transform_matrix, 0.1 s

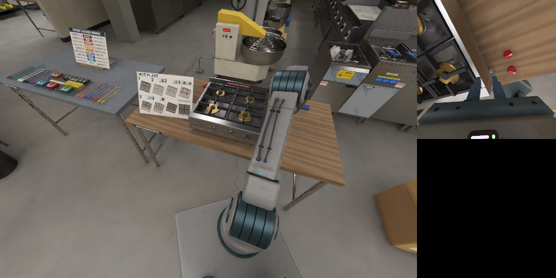R 554 -406 219, 7 17 -98, -78 -61 -17, 24. Base. Head -14 52. Camera -3 132 847, 60 -15 -78, -24 -97 0
matrix: 0.627 -0.776 0.074 0.554 -0.774 -0.609 0.174 -0.406 -0.090 -0.166 -0.982 0.219; gripper: 0.024
base: 0.000 0.000 0.000
head: -0.244 0.902

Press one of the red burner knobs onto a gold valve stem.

matrix: 0.361 -0.928 0.093 0.536 -0.919 -0.337 0.203 -0.424 -0.157 -0.159 -0.975 0.213
head: -0.246 0.902
